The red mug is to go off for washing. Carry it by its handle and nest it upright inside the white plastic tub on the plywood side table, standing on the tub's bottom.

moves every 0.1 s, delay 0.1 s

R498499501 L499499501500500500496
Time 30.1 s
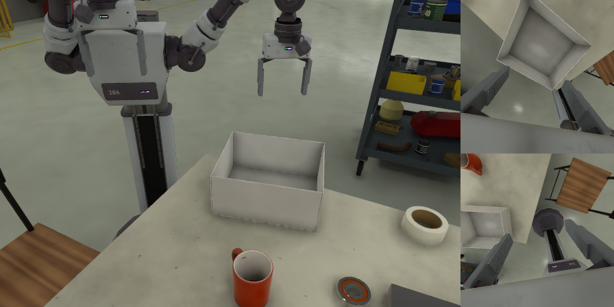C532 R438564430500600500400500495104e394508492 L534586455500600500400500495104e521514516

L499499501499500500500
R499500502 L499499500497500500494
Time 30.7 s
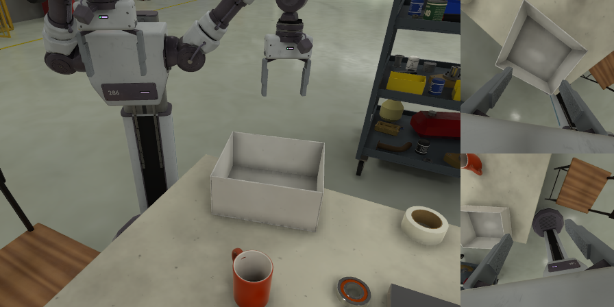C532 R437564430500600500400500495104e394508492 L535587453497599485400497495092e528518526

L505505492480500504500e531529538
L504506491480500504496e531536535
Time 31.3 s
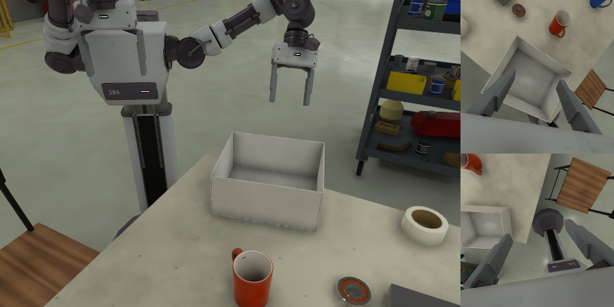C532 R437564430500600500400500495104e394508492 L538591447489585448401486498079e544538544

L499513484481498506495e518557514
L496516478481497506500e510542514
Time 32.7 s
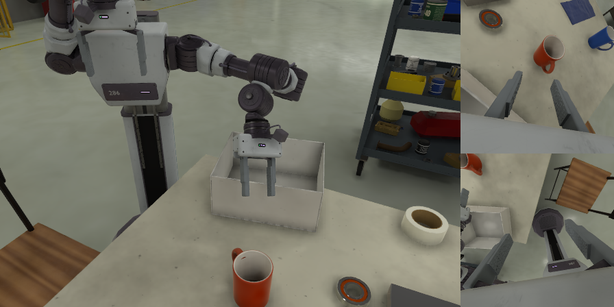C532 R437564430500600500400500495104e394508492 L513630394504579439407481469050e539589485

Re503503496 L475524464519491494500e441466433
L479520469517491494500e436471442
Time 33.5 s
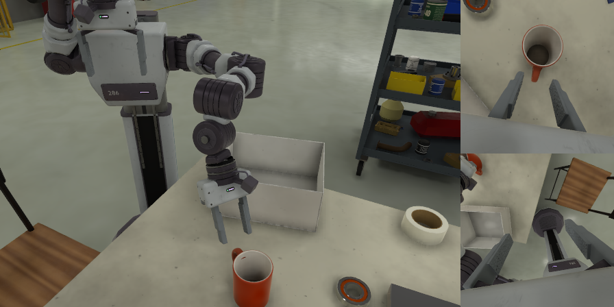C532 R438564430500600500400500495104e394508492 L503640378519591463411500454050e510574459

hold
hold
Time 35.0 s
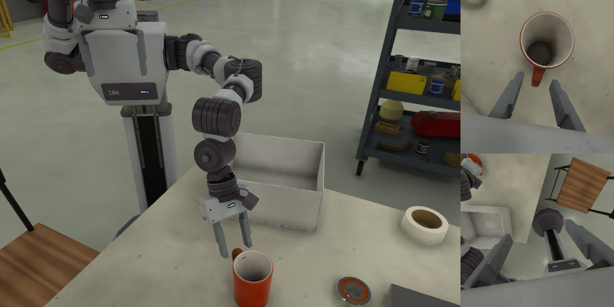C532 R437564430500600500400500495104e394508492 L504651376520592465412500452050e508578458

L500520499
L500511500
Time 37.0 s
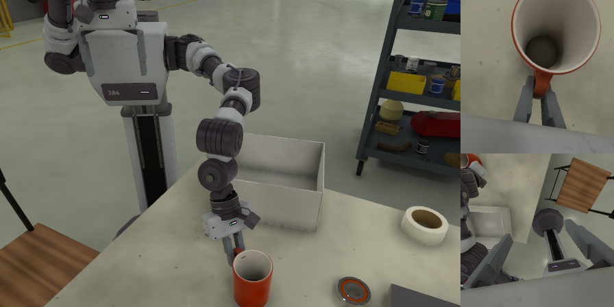C532 R438564430500600500400500495104e394508492 L504661376519592466412500453014e507583457

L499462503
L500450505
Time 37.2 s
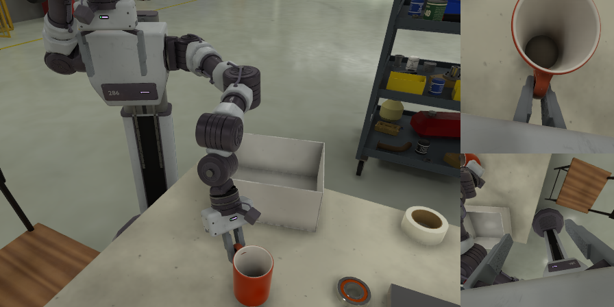C532 R438564430500600500400500495104e394508492 L504653376519592465412500453015e508579457

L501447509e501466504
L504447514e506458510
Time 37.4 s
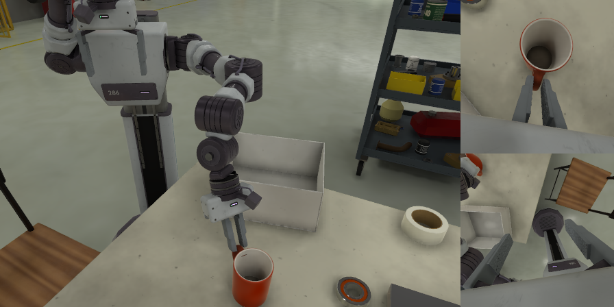C532 R437564430500600500400500495104e394508492 L505645376519592464412500453016e508576458

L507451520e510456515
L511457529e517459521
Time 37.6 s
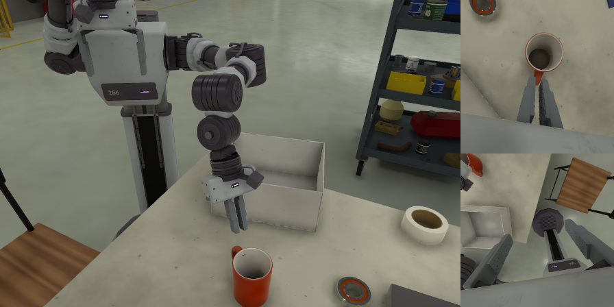C532 R437564430500600500400500495104e394508492 L506633380519591464412500453001e512563462

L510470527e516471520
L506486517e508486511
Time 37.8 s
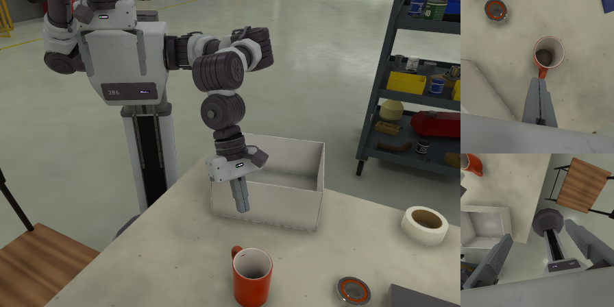C532 R437564430500600500400500495104e394508492 L509626386519591464412500453000e516556467

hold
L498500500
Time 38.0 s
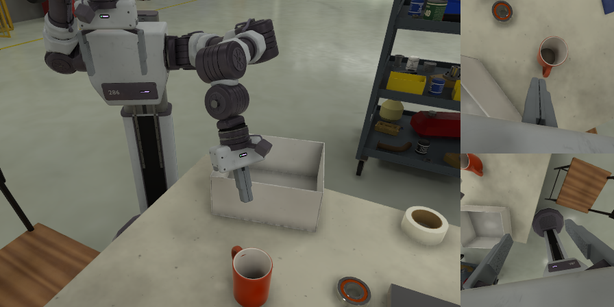C532 R438564431500600500400500495104e394508492 L510625387519591464412500453000e517555467

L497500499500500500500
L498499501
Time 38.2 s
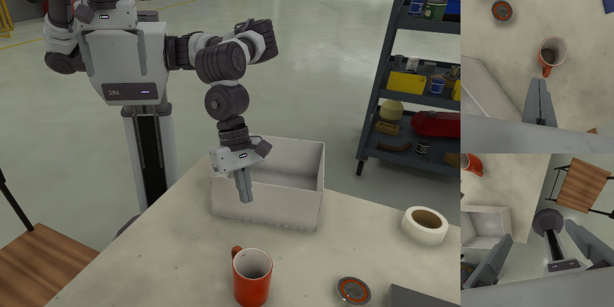C532 R437564430500600500400500495104e394508492 L509625387519592465412500453000e516555467

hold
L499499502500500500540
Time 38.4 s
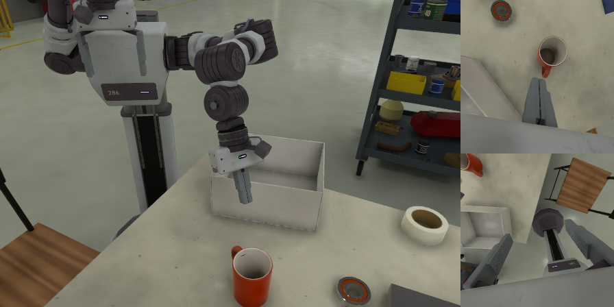C532 R437564430500600500400500495104e394508492 L509625387519592465412500453000e516555467

L497502500500500500540
L495507497500500500540
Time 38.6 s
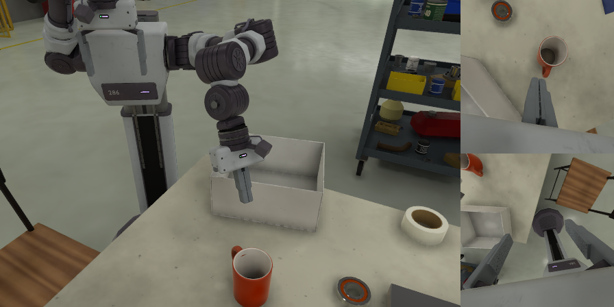C532 R438564430500600500400500495104e394508492 L509626387519592465412500453007e516555467

L491516492500500500540e489507490
L488525488499500500535
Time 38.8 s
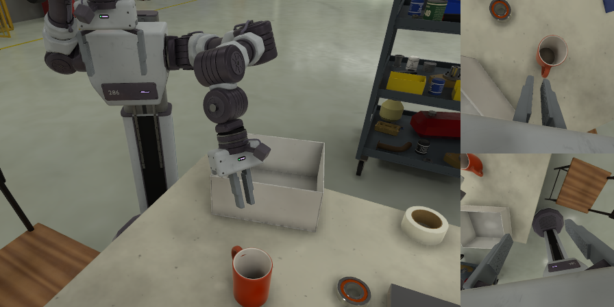C532 R438564430500600500400500495104e394508492 L508629385519592465412500453024e515556466

L486531486
L488535486
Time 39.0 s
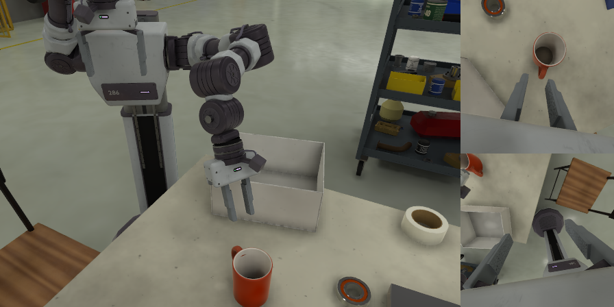C532 R437564430500600500400500495104e394508492 L505635382519592464412500453042e512560463

L491537488
L496538492
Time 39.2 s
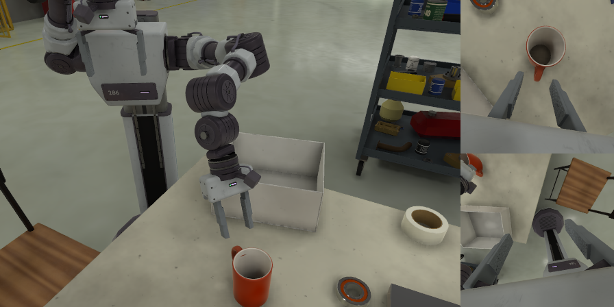C532 R437564430500600500400500495104e394508492 L504641380519592464412500453050e511562461

L499537495
L501534497499500499490
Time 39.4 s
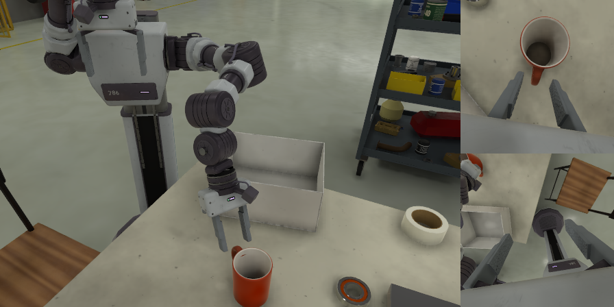C532 R438564430500600500400500495104e394508492 L503651378519592464412500453050e508569459

L501528498e493516494
L500521499e493514494
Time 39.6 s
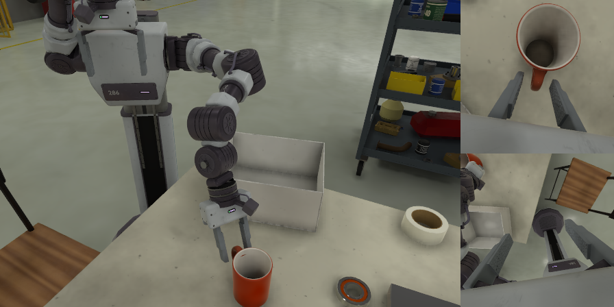C532 R438564430500600500400500495104e394508492 L504656377519591464412500453048e508572458

L499512499e494511495
L499506500500500500460e495507497
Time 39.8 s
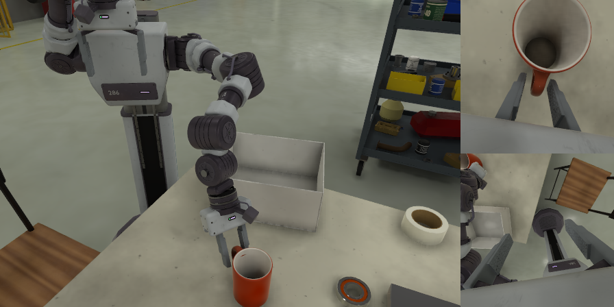C532 R437564430500600500400500495104e394508492 L504660377520591464412500453040e507575457

L500502501
hold
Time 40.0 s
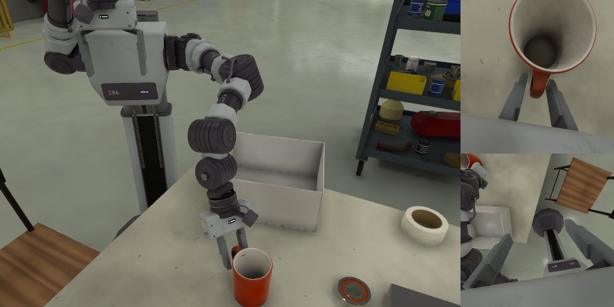C532 R437564430500600500400500495104e394508492 L504661376520591464412500453027e507575457

hold
L499499501
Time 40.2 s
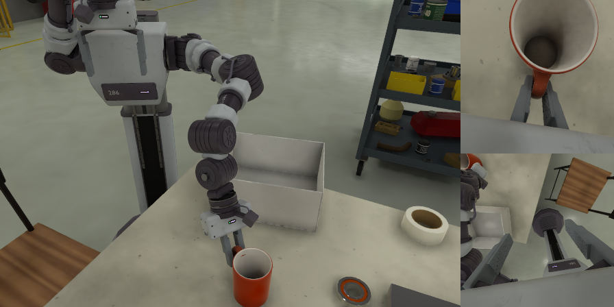C532 R438564430500600500400500495104e394508492 L504661377520591464412500453015e507575457

hold
hold
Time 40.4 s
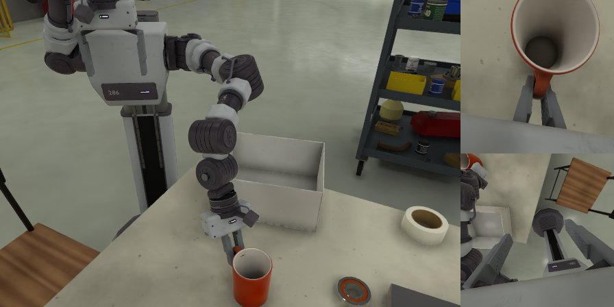C532 R438564430500600500400500495104e394508492 L504661377520591464412500453015e507575457

L498499501500500500500
hold
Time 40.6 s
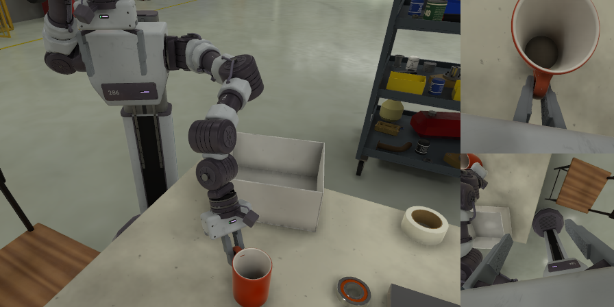C532 R438564430500600500400500495104e394508492 L504661376520591464412500452015e507575457

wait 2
L499499501
hold
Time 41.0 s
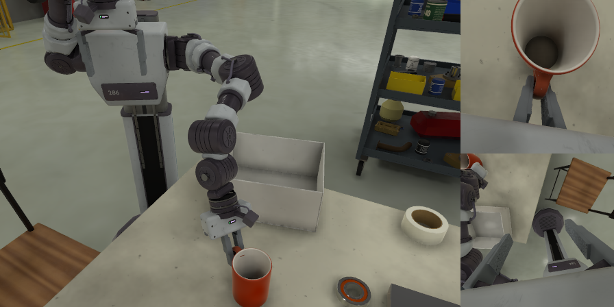C532 R437564430500600500400500495104e394508492 L504661376519591464412500452014e507575457

hold
R498499501
R498495501e502498496 L499494501e497497498
R499488501e502491496 L499488501e497491498
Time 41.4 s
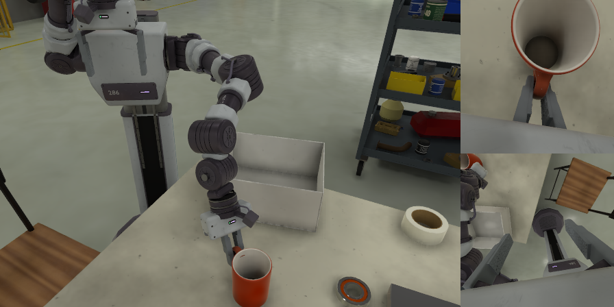C532 R437564430500600500400500495104e394508492 L504661376519591464412500452014e507575457

R499481502e502484496 L499479501e497483498
R498475503e503481496 L498472502e498478499
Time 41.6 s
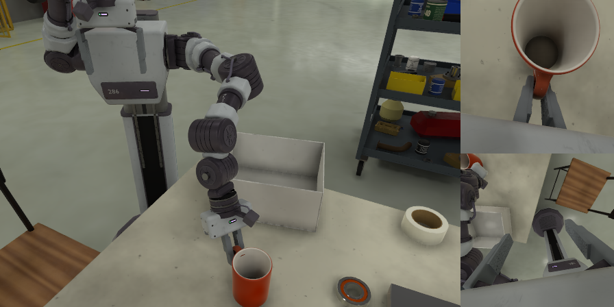C532 R438562430500600500400500495104e394506492 L504660376519592465412500453014e506574457

R497470503e504481496 L498466502e498474499
R498472503e504481496 L499469501e498476499
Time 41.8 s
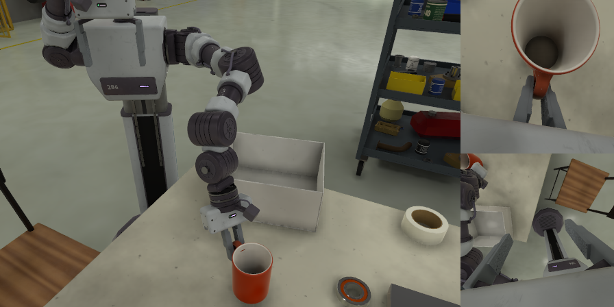C532 R438555430500600500400500495104e394499492 L504653376519592465412500453014e507566457

R499476502e503481495 L499474501e497479499
R499478501e502481495 L499477501e497480498
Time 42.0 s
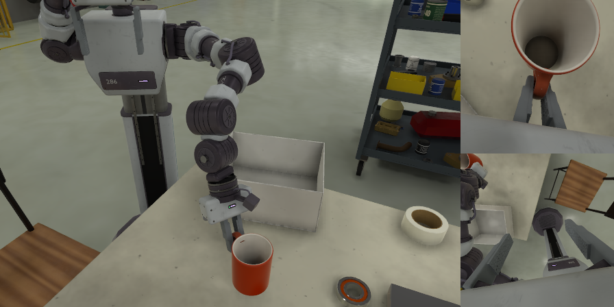C532 R437550430500600500400500495104e394495492 L504647376519592465412500453014e507561457

R498478501e502482495 L499476501e498480499
R498477501e502482495 L499475501e498480499
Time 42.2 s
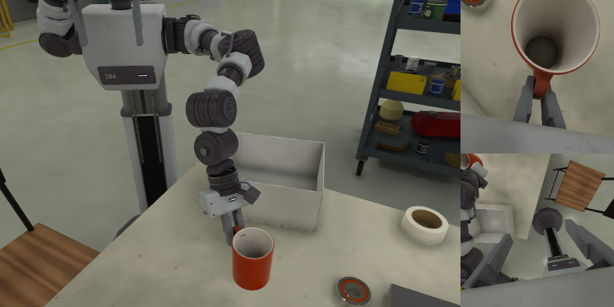C532 R438547430500600500400500494104e394492492 L504644376519592465412500452014e506559457

R498477502e502481495 L499475502e498480499
R498477502e503481495 L499475502e497479499
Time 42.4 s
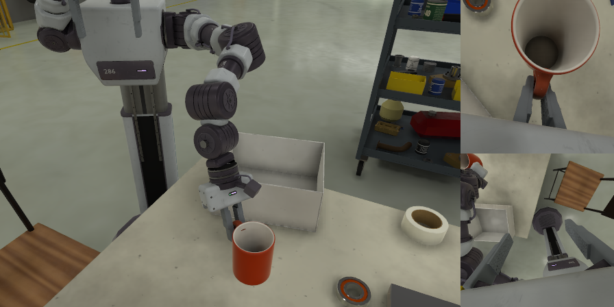C532 R438542430500600500400500495104e394488492 L504640376519592465412500453014e507555457

R498479503e503481495 L499476502e497480498
R499478502e503481495 L498476501e497480498
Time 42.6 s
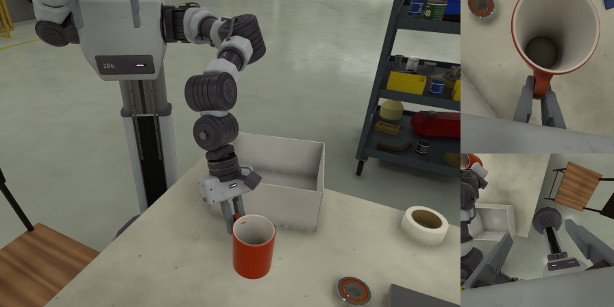C532 R437537430500600500400500495104e394483492 L504635376519592465412500453014e507550457

R498477502e502481495 L498475501e497479498
R498478501e502481495 L499476501498500499500e497480499
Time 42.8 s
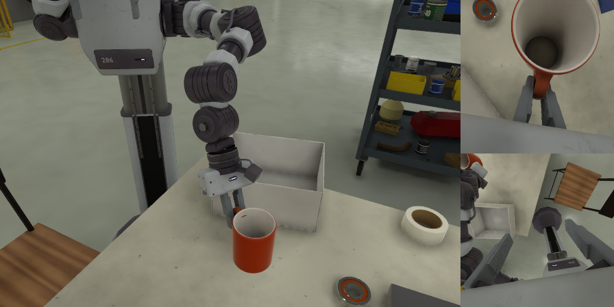C532 R438533430500600500400500494104e394479492 L504631376519592465412500452014e507546457

R498483502e502481495 L499480502e497482498
R498490502e502488495 L499488502
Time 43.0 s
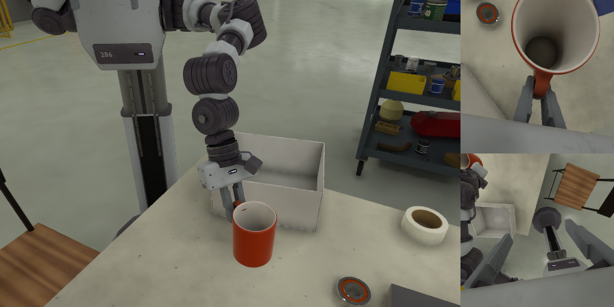C532 R438528430500600500400500495104e394472492 L504625376520591464412500452014e507539457

hold
R498499502
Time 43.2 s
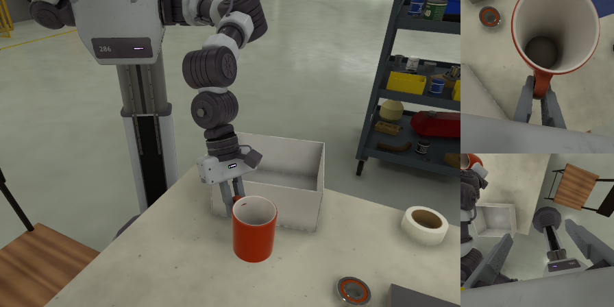C532 R438526430500600500400500495104e394470492 L504624376520591464412500453014e507538457

hold
hold
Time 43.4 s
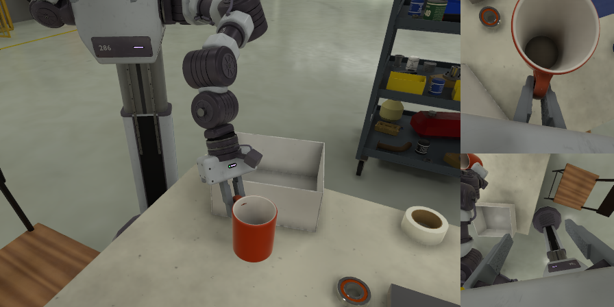C532 R438527430500600500400500495104e394470492 L504624376520591464412500453014e507538457

hold
L499494503
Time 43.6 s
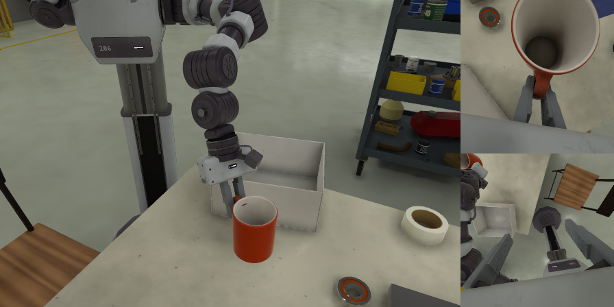C532 R438527430500600500400500495104e394470492 L504624376520591464412500453014e507538457

L500492505
L503488513
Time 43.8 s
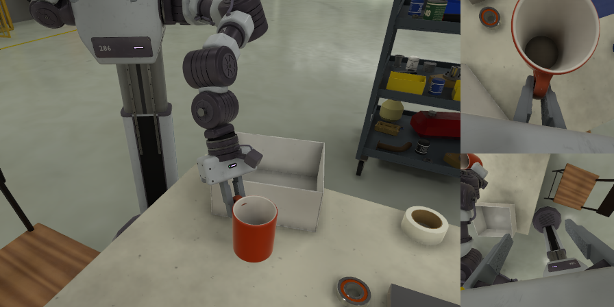C532 R438526430500600500400500495104e394470492 L504623376520591464412500453014e508537458

L507485522500500500500
L513484532
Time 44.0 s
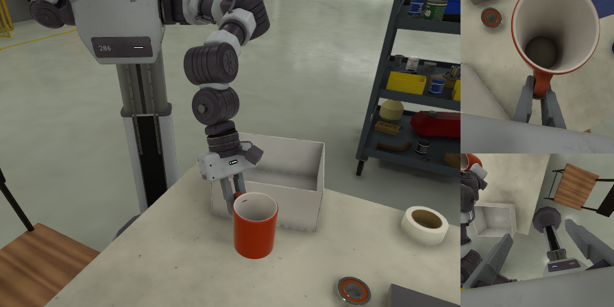C532 R437526430500600500400500495104e394470492 L505622378520591464412500453014e509536459

L516486540
L517490544
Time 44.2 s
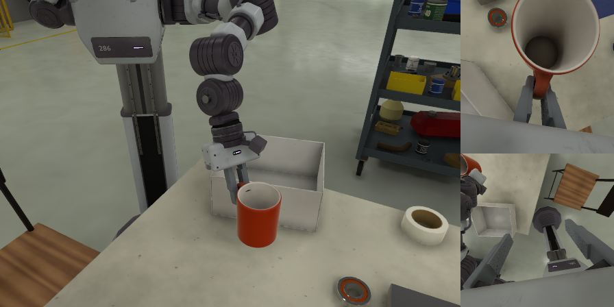C532 R437526430500600500400500495104e394470492 L507619383519591464412500453014e515534462

L516492542
L512495532
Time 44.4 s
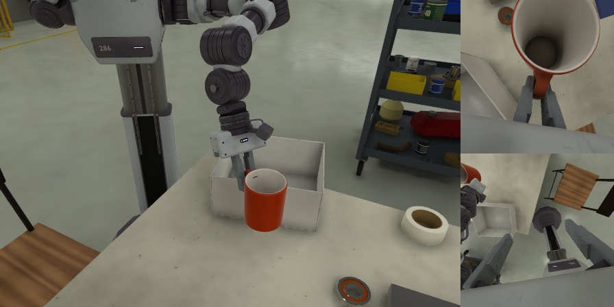C532 R438526430500600500400500495104e394470492 L511617392519591463412500453014e523533469

L507497520e511497511
L501497509
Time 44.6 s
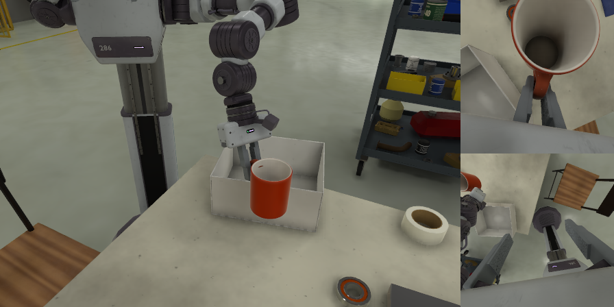C532 R438526430500600500400500495104e394470492 L514617399519591464412500452014e529533474

hold
hold
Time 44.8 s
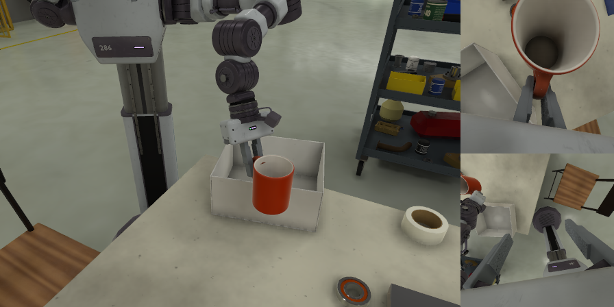C532 R438526430500600500400500495104e394470492 L515617401519591464412500452014e530531475

hold
hold
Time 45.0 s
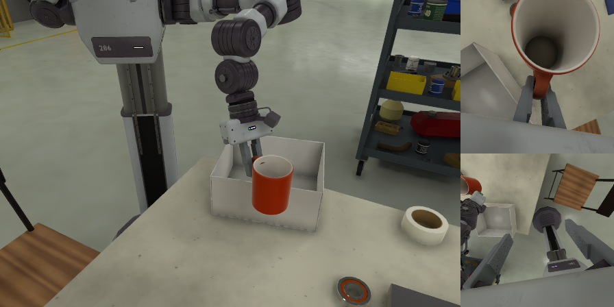C532 R437526430500600500400500495104e394470492 L515617401519591464412500453014e530531475

hold
hold
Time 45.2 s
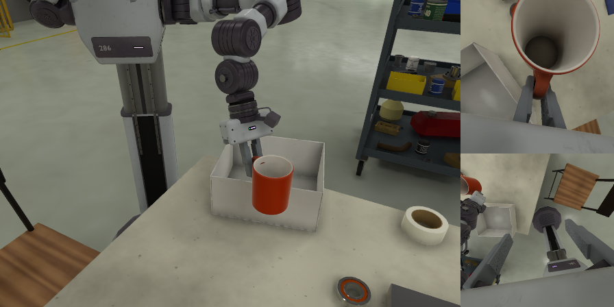C532 R438526430500600500400500495104e394470492 L515617401519591464412500452014e530531475

L500497501
hold
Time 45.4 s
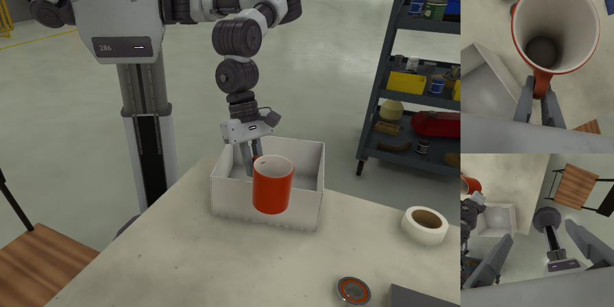C532 R438526430500600500400500495104e394470492 L515616401519591464412500452014e530531475

hold
hold
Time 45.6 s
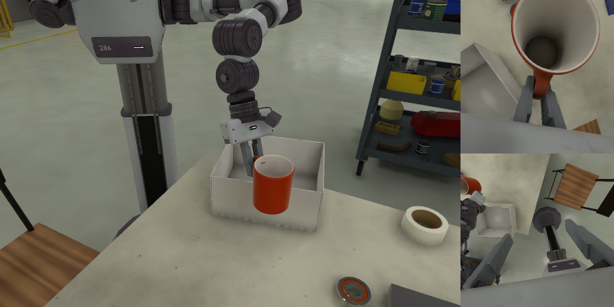C532 R438526430500600500400500495104e394470492 L515616401519591464412500453014e530531475

L501497508
L505498517
